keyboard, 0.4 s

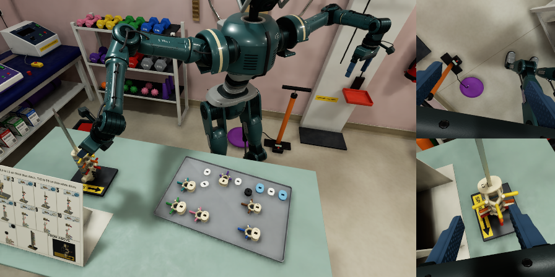R -404 589 541, -66 73 21, 30 0 95, 60. L 732 527 1015, 0 100 -1, -87 0 -49, 110. Base. Camera 840, 2 70 71, 100 -2 0

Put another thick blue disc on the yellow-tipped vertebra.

R> d70 f17 s15 q25 l2
